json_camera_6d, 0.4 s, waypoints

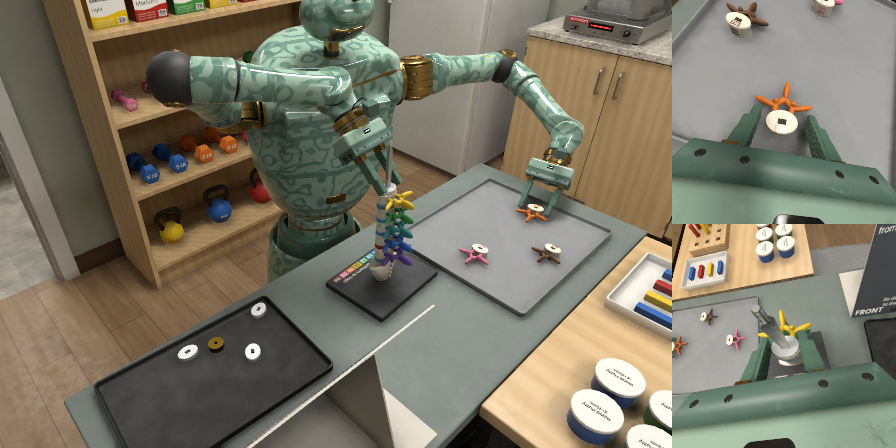R 101 -77 964, 52 86 3, -68 43 -60, 37. L 520 -44 1306, -41 91 0, -78 -35 51, 60. Base. Camera 1503, -1 -81 -58
{"right": {"position": [0.101, -0.077, 0.964], "rotation": [0.523, -0.286, -0.803, -0.677, 0.433, -0.595], "gripper": 0.037}, "left": {"position": [0.520, -0.044, 1.306], "rotation": [-0.462, -0.214, -0.861, -0.785, -0.354, 0.509], "gripper": 0.060}, "base": [0.000, 0.000, 0.000]}

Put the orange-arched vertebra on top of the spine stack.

{"right": {"position": [0.101, -0.074, 0.967], "rotation": [0.524, -0.277, -0.805, -0.678, 0.437, -0.591], "gripper": 0.027}, "left": {"position": [0.521, -0.043, 1.306], "rotation": [-0.462, -0.213, -0.861, -0.785, -0.354, 0.509], "gripper": 0.031}, "base": [0.000, 0.000, 0.000]}
